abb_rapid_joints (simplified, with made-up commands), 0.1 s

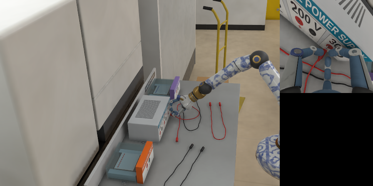R joints 46 44 37 97 47 5 2, 710 -129 47, 75 15 -65, 23 -97 5, 15, tips 0 -16 133, 12 7 131, -11 11 132. Torso joints 509. Base. Camera 325 1571 1109, 28 -84 -47, -96 -28 -7
MoveAbsJ [45.9,43.8,36.7,96.8,47.4,5.1,2.2], v10, fine, tool0;
g_MoveTo 14.6;
Set_thumb [0.0,-16.1,132.8];
Set_index [12.3,7.3,131.4];
Set_middle [-10.6,11.2,132.0];
Set_torso [509.0];
Set_base [0.0,0.0,0.0];

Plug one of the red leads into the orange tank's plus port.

MoveAbsJ [55.5,48.2,48.0,100.4,43.5,1.0,-5.4], v500, fine, tool0;
g_MoveTo 17.8;
Set_thumb [0.0,-16.8,132.9];
Set_index [14.4,8.7,132.3];
Set_middle [-15.1,9.0,132.9];
